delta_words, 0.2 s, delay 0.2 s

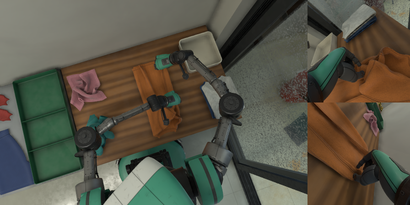R 42 1138 402, -9 96 28, -96 -1 -27, 9, tips 15 30 124, 16 64 126, 6 44 74, -10 40 66, -21 39 59. L 108 1135 179, 1 100 -1, -92 1 -39, 7, tips 15 -31 125, 15 -63 126, 6 -44 74, -10 -40 66, -22 -39 59. Base. Camera 1164, 0 99 17, 100 0 0

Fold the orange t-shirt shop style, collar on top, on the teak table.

R right 6 away 2 tipaway 0 close 9t500506500i501491500m500500500r500501500l500500500 L left 6 near 3 tipaway 0 close 7t500492500i502510500m500500500r500500500l500500500
